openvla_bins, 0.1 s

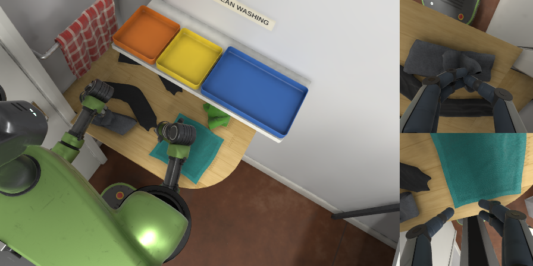R -140 39 1193, -12 36 93, 76 63 -15, 45, tips 0 -31 146, 12 30 147, -12 30 147. L -463 -94 1287, -7 37 92, -97 -25 3, 0, tips 0 4 140, 12 -7 144, -12 -8 144. Base. Camera 1284, 11 -36 -93

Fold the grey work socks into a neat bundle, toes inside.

128 128 128 128 128 128 91 128 128 128 128 128 128 128 128 128 131 128 125 130 128 130 0 128 128 128 128 128 128 128 128 128 128 128 128
